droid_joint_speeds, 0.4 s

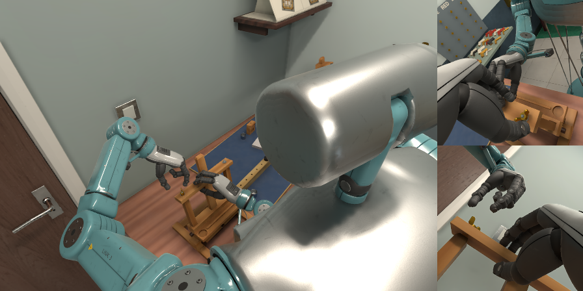R joints 9 12 -47 98 68 21 -55, 462 47 1054, 79 50 -37, 34 15 93, 23, tips 14 28 125, 25 65 125, 7 65 125. L joints 69 26 -54 73 101 -99 -61, 457 126 1112, -16 3 -99, 33 95 -2, 23, tips 15 -20 125, 15 -73 126, 6 -43 74. Torso joints 436. Base. Camera -80 253 1696, 68 -36 -64, -50 -86 -6

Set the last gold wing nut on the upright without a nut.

[-0.02, 0.01, 0.01, 0.03, 0.00, -0.01, -0.01, 0.72, 0.000, 0.000, 0.000, -0.003, -0.002, 0.000, 0.000, 0.000, 0.000, 0.00, 0.00, 0.00, 0.00, 0.00, 0.00, 0.00, 0.76, 0.000, 0.000, 0.000, 0.000, 0.000, 0.000, 0.000, 0.000, 0.000, 0.000, 0.000, 0.000, 0.000]
